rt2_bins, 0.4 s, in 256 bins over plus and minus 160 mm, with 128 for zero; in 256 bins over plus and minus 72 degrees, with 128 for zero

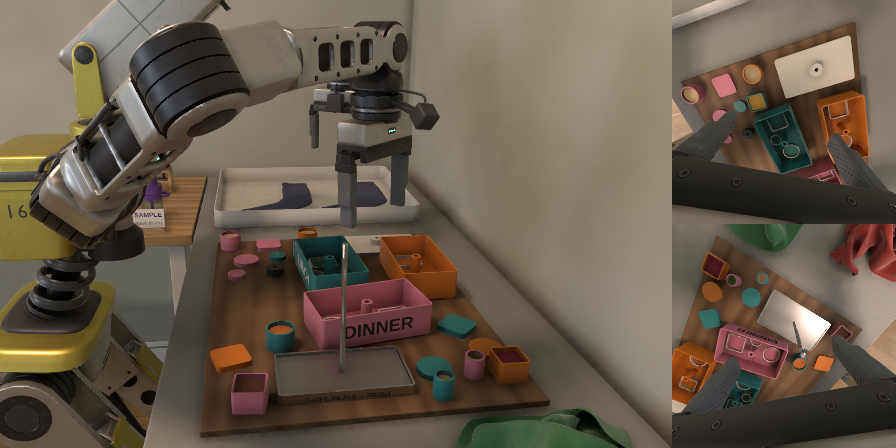R 427 -218 1068, 2 -2 -100, -72 -70 0, 110. L 460 279 1049, 0 0 -100, 87 -50 0, 110. Base. Camera 260 -951 1310, 15 93 -34, 99 -15 2

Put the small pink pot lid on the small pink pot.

0 120 142 128 128 128 135 0 128 128 128 128 128 128 0 128 128 128
